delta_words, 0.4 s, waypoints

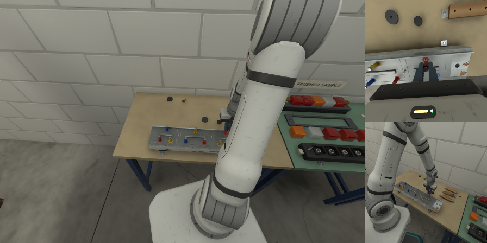R 228 634 461, 0 100 0, 100 0 -7, 11. Base. Head -15 52. Camera 747, 0 78 62, 100 0 0

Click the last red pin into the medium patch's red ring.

R left 1 down 2 near 1 tipaway 0 close 11 B500500500 E500500
